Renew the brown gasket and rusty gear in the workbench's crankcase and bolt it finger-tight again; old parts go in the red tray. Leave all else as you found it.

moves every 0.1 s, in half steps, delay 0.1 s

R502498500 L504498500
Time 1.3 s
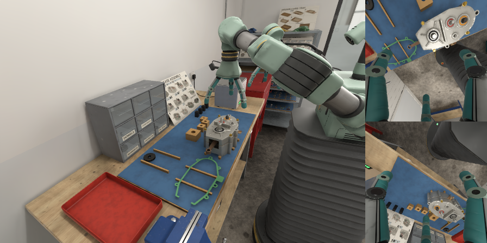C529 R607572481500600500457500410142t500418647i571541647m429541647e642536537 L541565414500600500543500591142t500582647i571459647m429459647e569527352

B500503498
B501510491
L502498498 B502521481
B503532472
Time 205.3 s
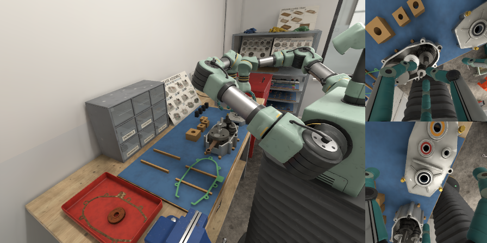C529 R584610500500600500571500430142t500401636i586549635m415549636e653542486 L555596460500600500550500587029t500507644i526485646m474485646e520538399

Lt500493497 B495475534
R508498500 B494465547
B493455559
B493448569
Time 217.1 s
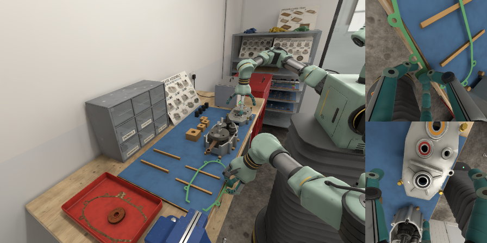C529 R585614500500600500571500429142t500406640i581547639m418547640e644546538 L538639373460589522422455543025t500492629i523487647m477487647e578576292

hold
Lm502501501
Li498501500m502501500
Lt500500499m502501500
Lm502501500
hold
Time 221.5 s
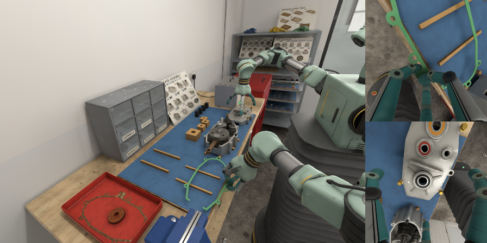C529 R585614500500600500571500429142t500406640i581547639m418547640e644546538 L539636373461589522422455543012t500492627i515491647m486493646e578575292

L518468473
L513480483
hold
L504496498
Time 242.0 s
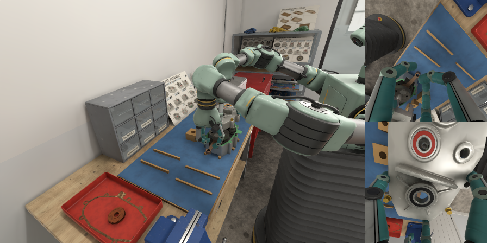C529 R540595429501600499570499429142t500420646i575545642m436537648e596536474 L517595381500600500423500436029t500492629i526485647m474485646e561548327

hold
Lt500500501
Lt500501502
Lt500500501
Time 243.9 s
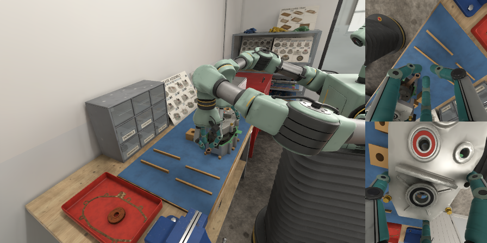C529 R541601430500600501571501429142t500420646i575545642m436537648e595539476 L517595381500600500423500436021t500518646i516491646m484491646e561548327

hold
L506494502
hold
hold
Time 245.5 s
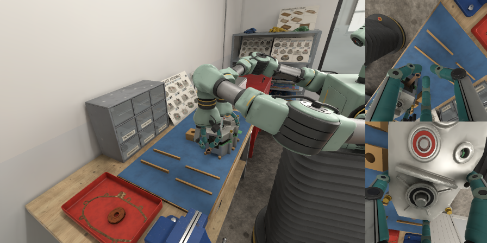C529 R541611430500600501570501429142t500420646i575545642m436537648e593544477 L517595382500600500423500436021t500518646i516491646m484491646e561548327

Rt499529505
Rt499529505
Rt499529505
Rt498529505
R504492502t498529505
Rt498529505
R504496502t498529505
R504496502t498529505
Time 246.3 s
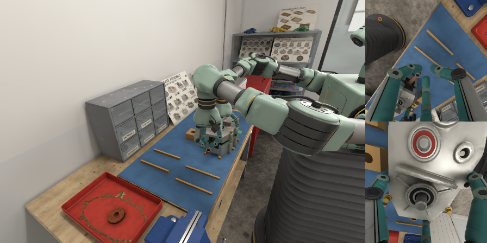C529 R541612430501600500570500429142t500420646i575545642m436537648e593545477 L517595382500600500423500436021t500518646i516491646m484491646e561548327

R504500502t498529505
R504500502t498529505
R506500502t498529505
R506500502t498528505
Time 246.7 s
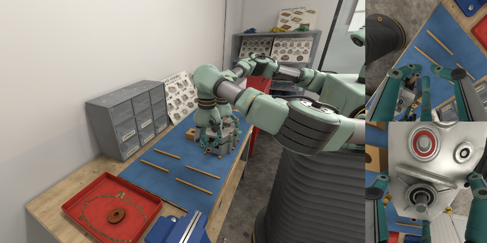C529 R541613430501600500570500429142t500420646i575545642m436537648e593546477 L517595382500600500423500436021t500518646i516491646m484491646e561548327

R506498502t498528505
R504498502t498528505m556478497
Rt498528505
R504496502t498528505
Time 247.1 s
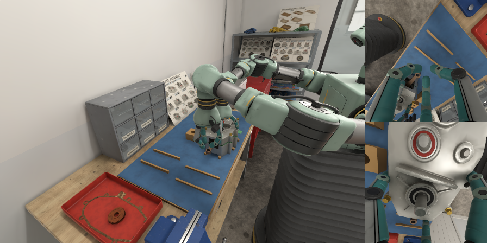C529 R541614430501600501570500429142t500420646i575545642m436537648e593547478 L517595382500600500423500436021t500518646i516491646m484491646e561548327

Rt498528505
Rt498528505
Rt498528505
R506492502t498528505
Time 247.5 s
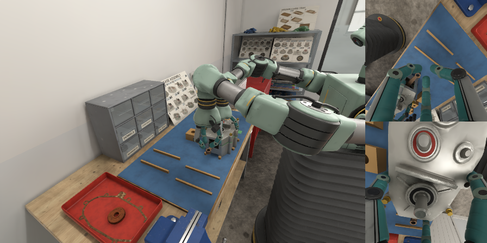C529 R541615430500600501570500429142t500420646i575545642m436537648e593547478 L517595382500600500423500436021t500518646i516491646m484491646e561548327

Rt498528505
Rt498528505
Rt498528505
Rt498528505
R504498502500500500500t499517504i471485509m534485503
Rt500503501i495497503m506498502
Rt500499500i501500499m499501500
Rt500498500i501501498m498501500
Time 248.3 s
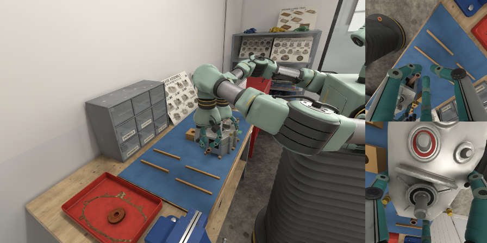C529 R541615430500600500570500429142t500419646i577546642m434538648e593548478 L518595382500600500423500436021t500518646i516491646m484491646e561548327

Rt500497500i502501498m498501501
R506498500t500492496i505502496m493504497
Rt500487492i512505492m485509491
Rt500491494m487507492
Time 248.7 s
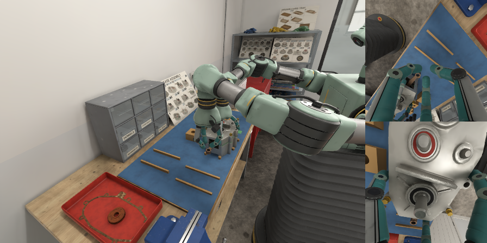C529 R541615430500600501570500429142t500412644i581548639m429541646e593547478 L518595382500600500423500436021t500518646i516491646m484491646e561548327

Rt500496497i505502496m492505494
Ri498499501
Ri496497503
Ri495497504
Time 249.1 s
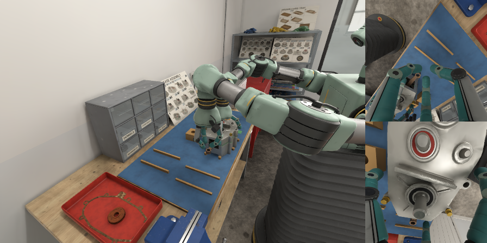C529 R541615430500600501570500429142t500406639i586550635m419547639e593547478 L518595382500600500423500436021t500518646i516491646m484491646e561548327

Ri495497504
hold
hold
hold
hold
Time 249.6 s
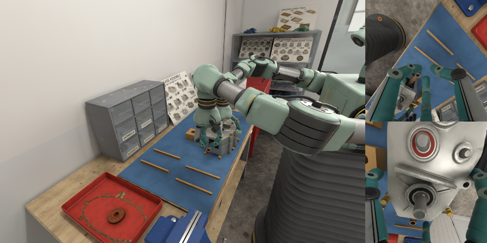C529 R541615430501600501570500429142t500406639i581547639m419547639e593548478 L518595382500600500423500436021t500518646i516491646m484491646e561548327

R502498502
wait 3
R502488500
R502476500
R502456500
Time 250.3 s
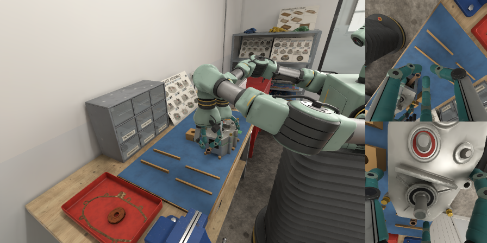C529 R541615430501600501570500429142t500406639i581547639m419547639e593548477 L518595382500600500423500436021t500518646i516491646m484491646e561548327

R504438502
R504426502
R504424502
R504440500
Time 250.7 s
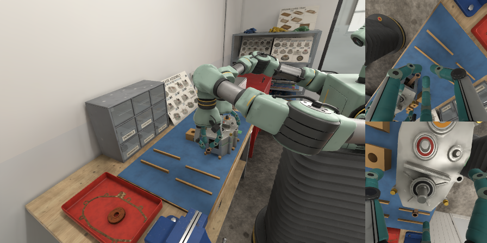C529 R540606430500600501570500429142t500406639i581547639m419547639e594542476 L517595382500600500423500436021t500518646i516491646m484491646e561548327

R504458500
R504476502
hold
hold
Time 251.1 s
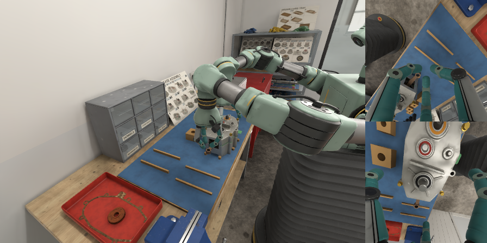C529 R541598430500600501570500429142t500406639i581547639m419547639e596537475 L518595382500600500423500436021t500518646i516491646m484491646e561548327

R504498502
hold
R504498502500498500500t500504503i499499502m503498503 L506498502500498500500
R504498506500486500500t500511507i492495506m509494507 L511498511500490500500
R505498512500470500500t500512507i491495507m510494507 L523498523500476500500
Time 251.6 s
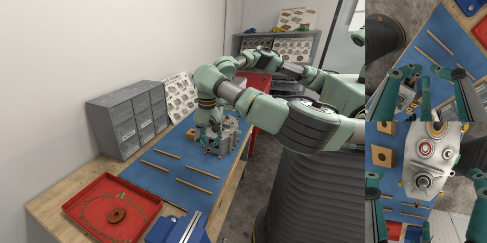C529 R541598430501600501571500429142t500408640i581547640m420546640e596537475 L518595382500600500424500435021t500518646i516491646m484491646e561548327

R507498522500442500500t500511505i490494506m511494505 L543498547500452500500
R508496535500414500500t500508502i490495503m511494502 L562500570500430500500
R509496545500388500500i490494502m509495501 L579502589500410500500
R511496551500374500500t500504500i489493500m511494500 L588502599500400500500
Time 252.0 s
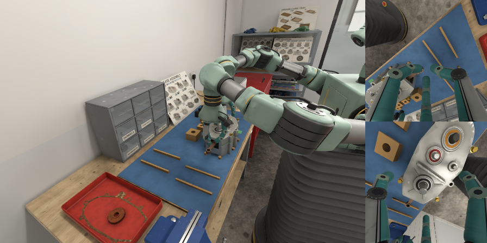C529 R541598434500600501591500459140t500422647i568539646m434538646e596537477 L525595390500600500445500416021t500518646i516491646m484491646e560549329

R511496553500366500500t500504500i490494500m511494500 L592502604500392500500
R511496551500364500500t500509500i490495500m510494500 L592502604500392500500
R509496551500362500500t500509500i490494500m510494500 L586502599500396498500
R509496551500364500500t500509500i490494500m511494500 L579502589500406498500
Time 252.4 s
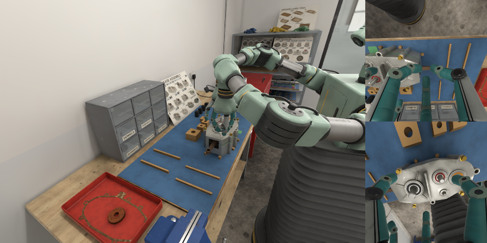C529 R542598443500600501594500535116t500429647i556532647m446531647e599535484 L540596407499600500505500400021t500518646i516491646m484491646e557553339

R511496551500364500500t500508500i490494500m511494500 L562500570500426498500
R511496551500364500500t500508500i490494500m511494500 L545500547500448500500
R511496551500362500500t500509500i490494500m510494500 L525498525500472500500
R509496549500362500500t500509500i490494500m510494500
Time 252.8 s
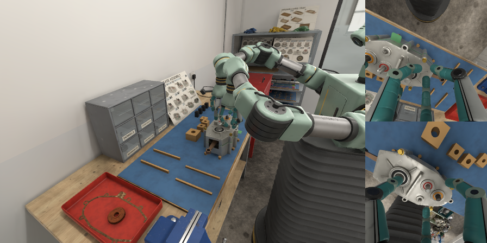C529 R543597452499600500539500592089t500440647i544525647m459524647e602535491 L550597419500600500545500411021t500518646i516491646m484491646e555557351

R509496549500362500500t500510500i489494500m510494500 L504498502
R509496549500364500500t500510500i489494500m510494500
R509498551500364500500t500510500i489494500m510494500
R509498551500366500500t500512500i489494500m510494500
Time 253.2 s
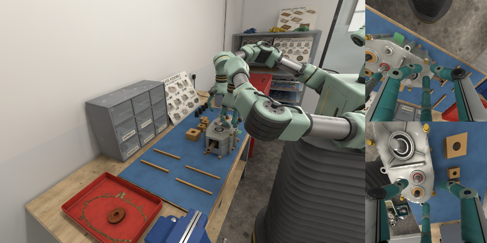C529 R544597460499600500460500592063t500452647i531518647m470517647e605534497 L550597420500600500548500412021t500518646i516491646m484491646e555557352

R509498547500370500500t500512500i489494500m510494500
R510496543500382500500t500513500i489494500m509494500
R508496533500408500500t500513500i495497500m505497500
R507496522502438500500t500513500i496497500m504498500
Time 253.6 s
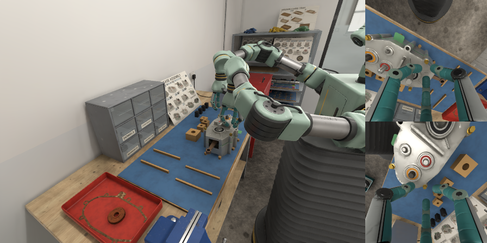C529 R545597468500600499408500540035t500467647i519511647m481511647e608534502 L550597420500600500547500412021t500518646i516491646m484491646e555557352

R503498510502466500500t500508499i498499499
Rt500504498i493496497m507496497
Rt500504500i499499500m501500500
Rt500503499i497498499m503498498
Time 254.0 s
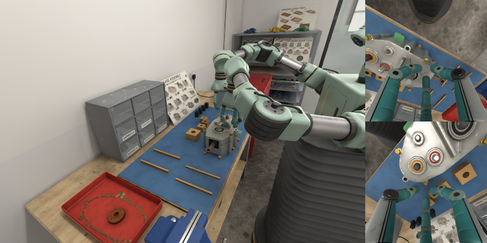C529 R546597470500600499402500520021t500477646i515508645m486508646e609534503 L550597420500600500547500412021t500518646i516491646m484491646e555557352

Rt500507498i494496497m506496497
Rt500502500i501501501m498501501
Rt500502500i498499500m501499500
Rt500504499i495498498m504498498 L502498498
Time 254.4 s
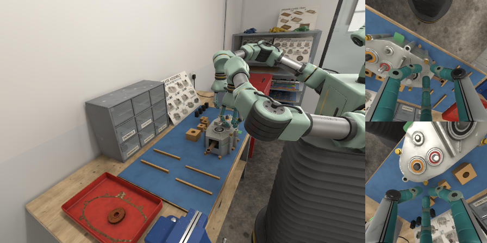C529 R546597470500600500402500520014t500482645i512507645m488507645e609534503 L550597420500600500547500412021t500518646i516491646m484491646e555557352

R502496496t500499501i503502501m497502501
hold
L502498498
hold
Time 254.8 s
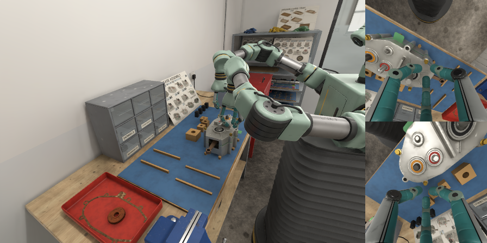C529 R546597470500600500402500520018t500482646i514508646m486508646e609534503 L550597419500600500547500412021t500518646i516491646m484491646e555557352

hold
R504506500 L502506500
R504516500 L502516500
R506534502 L502532498
R506544502 L500542498
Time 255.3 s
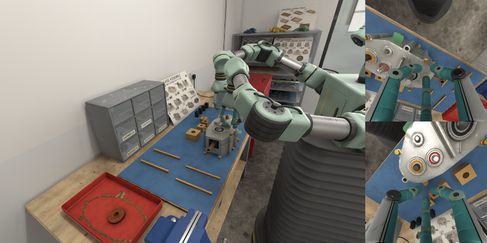C529 R546598470500600500402500520020t500481647i516509646m484509646e609534503 L550598419500600500547500412021t500518646i516491646m484491646e555558352

R506546502 L500546498
R504540500 L502540500
R504532500 L502530500
R504524498 L504522498
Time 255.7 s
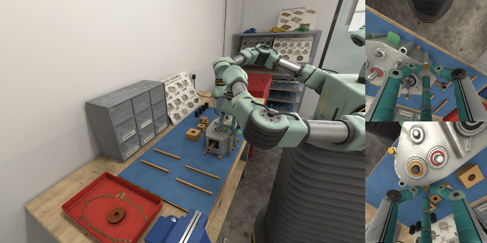C529 R546606470500600500402500520020t500481647i516509646m484509646e608539505 L550606419500600500547500412021t500518646i516491646m484491646e554564351

L502514498
hold
R502500500
hold
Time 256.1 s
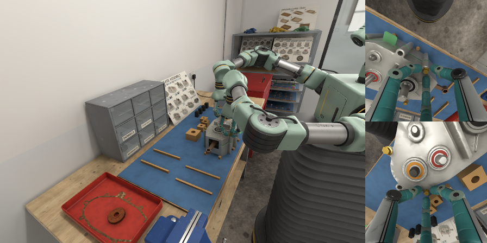C529 R546609470500600500402500520020t500481647i516509646m484509646e607540506 L550609419500600500547500412021t500518646i516491646m484491646e554566351

hold
hold
hold
Rt500505500i496498500m504498500 Lt500495500i496502500m504502500
hold
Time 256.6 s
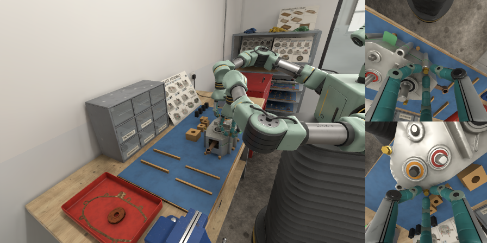C529 R546609470500600500402500520019t500482647i515509647m485509646e607541506 L550609419500600500547500412020t500518646i515491646m484491646e554566351

Rt500505500i496497500 Lt500495500i496502500m504502500
Rt500505500i496497500m504498500 Lt500495500i496502500m504502500
Rt500505500i496497500m504498500 Lt500495500i496502500m504502500
Rt500501500i499500500m504498500 Lt500501500i496503500m504502500
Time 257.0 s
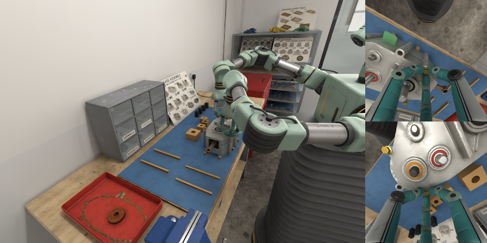C529 R546609470500600500402500520009t500488647i511507647m489507646e607541506 L550609419500600500547500412010t500512647i512493647m489493647e554566351

Ri500500499m504497500 Lt500501500i501500500m504503500
Rt500504498i496497497m503498498 L502498500m504503500
Rt500506497i493495496m504498497 Lt500496499i496503498m503502498
Rt500506498i494496498m502499498 Lt500494498i493504497m504502497
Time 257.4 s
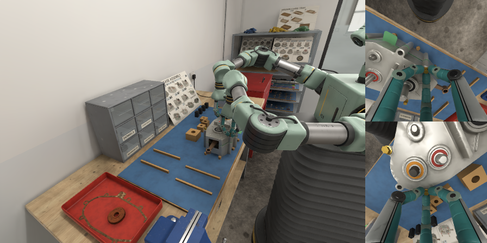C529 R546609470500600500402500520007t500488647i511506647m491505647e607541506 L549609419500600500547500412008t500513647i512493647m491495647e554566351

R502496498500526500500m503499498 L504498500502526500500t500495498
R502496498500572498500 L504498500502574500500
R502496500500616498500m504498498 L502498500502618500500i496503498
R502498500500640500500 L502498500500642502500
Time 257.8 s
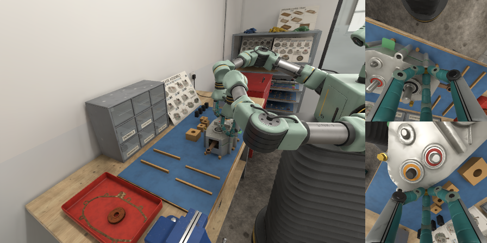C529 R546609470501600499414501551006t500489647i510505647m491506646e607541505 L550609419500600500516500401007t500512647i510493647m491495647e554564350

R502498500502648500500 L502498500500648502500
R502498500502648500500t500505497i494498497m504496497 L502498498500650500500t500496498i495505497m505502497
R502496500500648500500t500506497 L502498498500650500500t500495498m506503497
R502496500500648500500 L502496498500650500500
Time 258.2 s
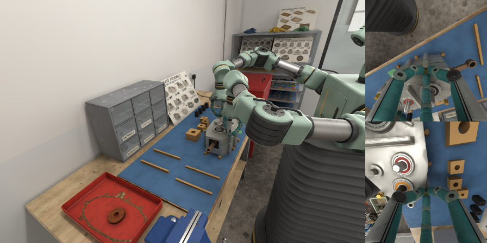C529 R546609470501600500473500596006t500489647i510505647m491506646e607541505 L550609419500600500443500418007t500511647i510493647m491495646e555559350

R502496500500648500500i494498497 L502496500500650500500i494505497m506503497
R502496500502648500500 L502496500500650500500t500496498m505503497
R502496500502648500500 L502498500500650500500e504484502
R502496500500648500500 L504496498502650500500
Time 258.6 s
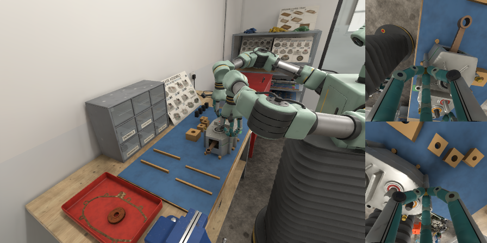C529 R546609470500600500556500583006t500489647i510505647m490506646e607542506 L550609420500600500400500493006t500511647i510493647m491495647e556554350

R502496500500648500500 L502498498500650500500
R502496500500648500500 L502496498500650500500
R502496500500648500500 L502498500500650502500
R504496500500648500500 L502496500502650500500i496505497m507502497
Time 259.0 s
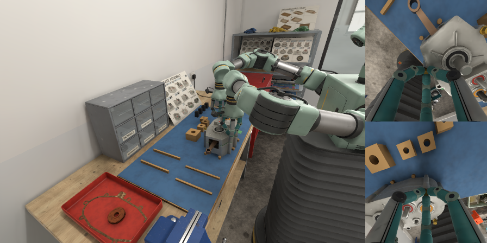C529 R546609470500600499600500499006t500489647i509506647m490506646e607544507 L550609419500600500440500580006t500511647i509493647m490495647e557549349

R504496500500648500500 L502496500502650500500
R502496498500648498500 L502496500500650500500
R502496500500650498500 L502496500502650500500
R502496500500648498500 L502496500500650500500
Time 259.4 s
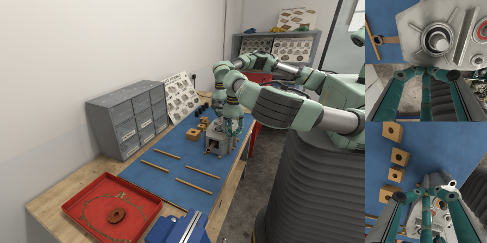C529 R546609470500600499572499430006t500490647i510506647m490506646e607545507 L550609419500600500513500599006t500511647i509493647m490495647e558547350

R504496498502648500500 L502496500502650500500
R502496498502648500500 L502496500500650500500
R502496498502648500500 L502496500502650500500
R502496500500648500500 L502496500500650500500
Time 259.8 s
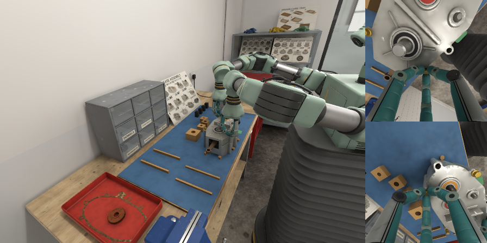C529 R546609470500600500492500400006t500490647i510506647m490506646e606547508 L550609419500600500585500553006t500511647i509493647m490495647e558543350

R502496500500648500500 L502496500502650500500
R502496500500648500500 L502496500500650500500
R502496500500622500500 L502496500500624500500
R502496500500576500500 L502496500500578500500
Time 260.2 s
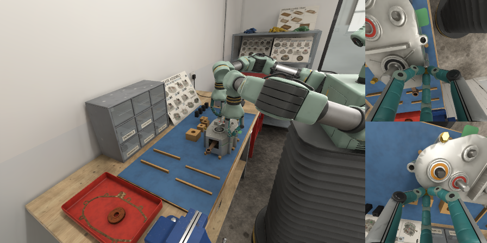C529 R546609470501600500414500449006t500489647i510505647m491506646e606550508 L550609419500600500591500460006t500511647i509494647m490495647e560541350

hold
Lt499496498m506501497
Li497503498
hold
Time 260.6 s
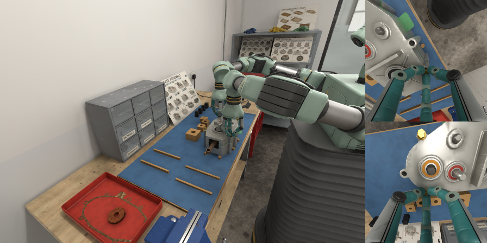C529 R546609470501600500407501462006t500489647i510505647m491506646e606551508 L550609419500600500585500447006t500512647i510494647m491495647e560540350

R502496500500494502500t500503499i496499499m502498499 L502496500500496500500t500498499i498502499m503501499
R502496500500488502500t500499500i499500500m501500500 L502496500500488502500t500499500i499500500m500501500
R502496500500458500500t500498500i501501500m499501500 L502496500500458502500t500501500i501499500m498499500
R502496498500416500500t500497500i502501500m497501500 L504498500500414500500t500503500i502499500m497498500
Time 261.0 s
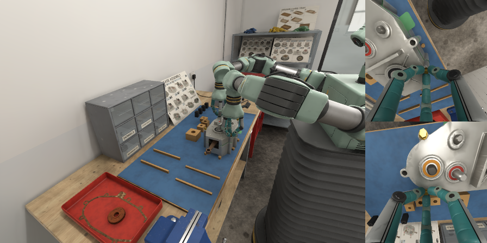C529 R546609470500600500409500458008t500488647i511506647m490506646e606551509 L550609419500600500587500450008t500513647i510494647m490495647e560540350

R502498498500376500500t500497500i503502500m496502500 L502498500500376500500t500504500i504498500m497498500
R504498498500356500500t500494499i505503499m495503500 L502498498500356500500t500506500i505497500m495497500
R504498498500350500500i504502499 L502498498500352500500t500504500
R504496500500350500500 L504498498500350500500
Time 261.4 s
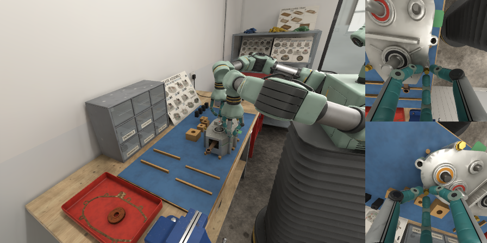C529 R546609470500600500467500406018t500482646i515509647m486509646e606548508 L550609420500600500596500528019t500518647i514491647m485492647e559542350

R504496498500350500500t500499500i501501500 L504498498500350500500
R502498500500350500500 L502498500500350500500i501500500
R502498498498350500500m499500500 L502498500500350500500e492526502
R502498500498350502500 L502498500500350500500
